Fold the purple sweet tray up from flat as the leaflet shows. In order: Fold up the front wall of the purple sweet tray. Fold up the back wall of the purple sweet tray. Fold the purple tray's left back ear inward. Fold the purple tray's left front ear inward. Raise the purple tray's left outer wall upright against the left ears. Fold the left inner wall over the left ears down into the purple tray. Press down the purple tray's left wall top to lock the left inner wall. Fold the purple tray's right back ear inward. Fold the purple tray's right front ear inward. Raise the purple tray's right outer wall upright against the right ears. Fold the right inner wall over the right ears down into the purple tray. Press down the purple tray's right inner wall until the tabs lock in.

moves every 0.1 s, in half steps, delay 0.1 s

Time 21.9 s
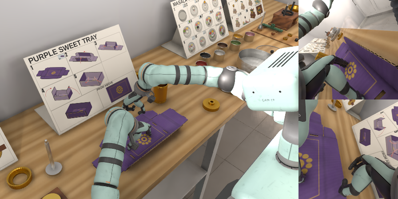C540 R498689452522597498403522510018t513518590i514561592m505536562e584645457 L504693421493599510431502428081t513511602i518411604m503410605e485675335

hold
Lm503508503
R502502502
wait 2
R500500504
hold
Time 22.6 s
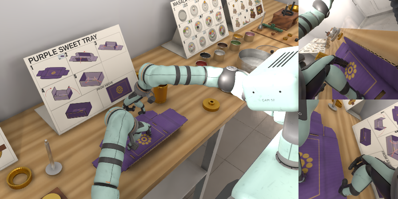C540 R498689452522597499403522510018t513518590i514561592m505536562e584646457 L504693421493599510431502428081t513511602i518411604m503410605e485675335

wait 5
Lm503509502
hold
R500504502
R502516500498500500500
R502528500
R502526500
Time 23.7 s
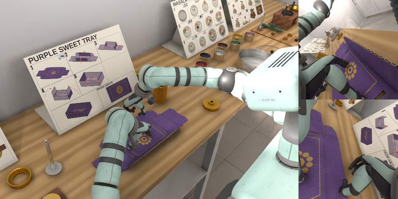C540 R498692451522597498403522510018t513518590i514561592m505536562e584647457 L504693421493599510431502428081t513511602i518411604m503410605e485675335

R504516500
R508508495 Lm504509503
R509502493
R511502491
R511502491
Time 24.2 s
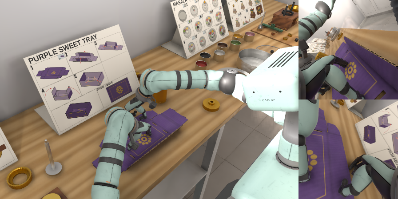C540 R500695450522598498403522510018t513518590i514562592m505536562e586649458 L504693421493599510431502428081t513511602i518411604m503410605e485675335

R509502493
Ri501495499 Lm503509503
R504504496498498498500
Ri501493499
Ri501492499 Lt503493501
